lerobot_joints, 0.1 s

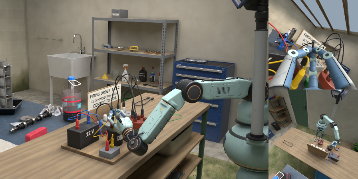R joints -50 78 58 -115 102 -136, 588 372 1024, 82 -45 36, -51 -85 9, 0, tips 0 -13 147, 4 2 148, -5 1 149. Torso joints 311. Base. Camera -187 1554 1491, 48 -85 -24, -87 -50 3
{"j1.pos": -49.6, "j2.pos": 78.4, "j3.pos": 58.4, "j4.pos": -114.7, "j5.pos": 101.7, "j6.pos": -136.3, "grip.pos": 0, "thumb_x.pos": 0.0, "thumb_y.pos": -12.8, "thumb_z.pos": 147.3, "index_x.pos": 4.3, "index_y.pos": 1.6, "index_z.pos": 148.4, "middle_x.pos": -4.9, "middle_y.pos": 1.2, "middle_z.pos": 148.6, "t1.pos": 310.7, "forward.pos": 0.0, "left.pos": 0.0, "turn_left.pos": 0.0}

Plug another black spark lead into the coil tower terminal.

{"j1.pos": -49.8, "j2.pos": 79.2, "j3.pos": 57.6, "j4.pos": -114.6, "j5.pos": 101.8, "j6.pos": -136.4, "grip.pos": 42, "thumb_x.pos": 0.0, "thumb_y.pos": 24.1, "thumb_z.pos": 118.4, "index_x.pos": -38.7, "index_y.pos": -22.4, "index_z.pos": 96.4, "middle_x.pos": 39.1, "middle_y.pos": -22.5, "middle_z.pos": 95.7, "t1.pos": 310.6, "forward.pos": 0.0, "left.pos": 0.1, "turn_left.pos": 0.0}
